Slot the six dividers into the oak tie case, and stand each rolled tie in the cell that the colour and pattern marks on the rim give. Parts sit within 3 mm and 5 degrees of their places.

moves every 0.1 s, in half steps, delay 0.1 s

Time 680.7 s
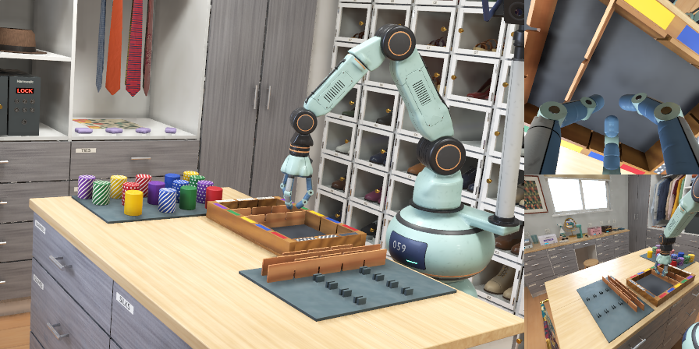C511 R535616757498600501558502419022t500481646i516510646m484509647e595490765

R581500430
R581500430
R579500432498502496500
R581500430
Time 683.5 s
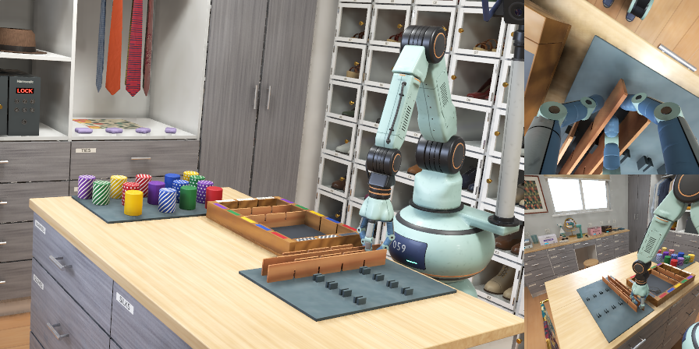C511 R588631711500600500558500418022t500481646i516510646m484509647e610490741

R500500500500500500500t500505500i496497500
Rt500505500i496497500m505497500
Rt500505500i496497500m505497500
Rt500505500i496498500m505497500
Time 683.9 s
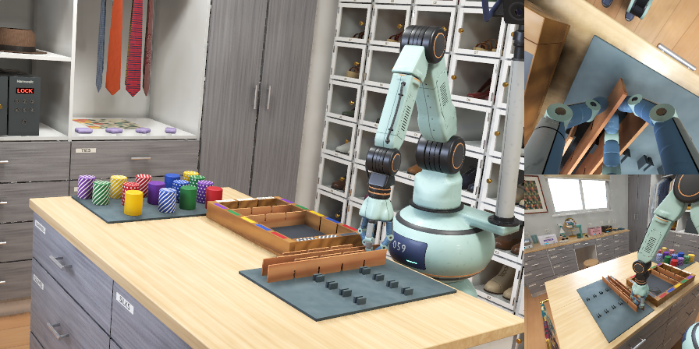C511 R588631711500600500557500418011t500487646i512507647m489507647e610490741

Rt500499500i499500500m506497499
Rt500506497i493495496m508494495
Rt500517490i480488486m519487485
Rt500527482i471483475m527482474
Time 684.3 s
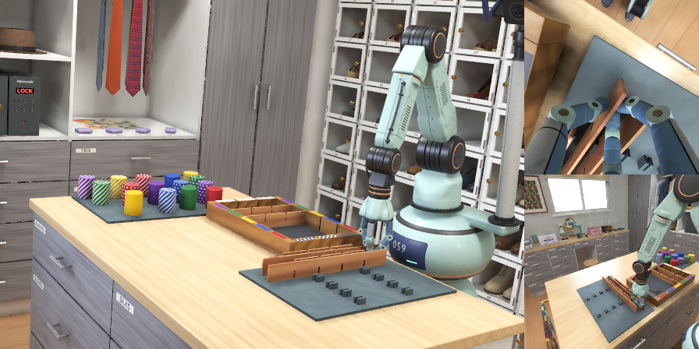C511 R588631711500600500557500418004t500488647i509506647m494505647e610490741

Rt500528480i470482472m528482472
Ri471483473m529482471
Rt500526482m529482472
hold
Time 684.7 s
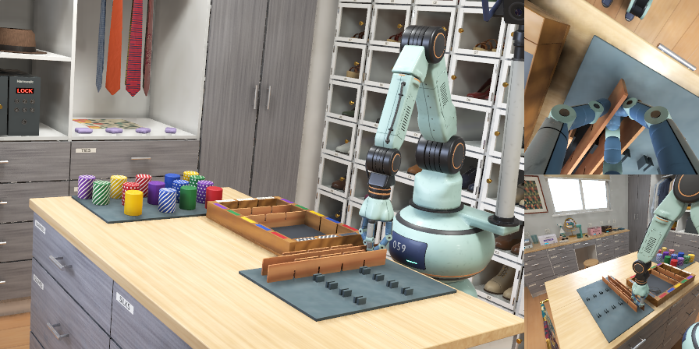C511 R588631711500600500557500418000t500491645i506505644m496504645e610490741

Ri472482474
R500494500
R500484500
R500474500
R500466500
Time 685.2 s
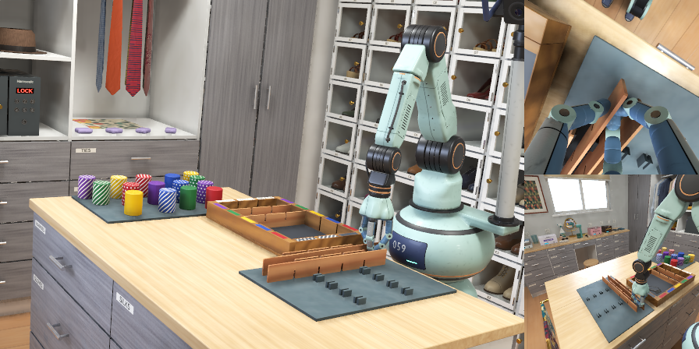C511 R588629711500600500557500418000t500491645i506505644m496504645e611489742

R500448500
R500426500
R500422500
R500436500
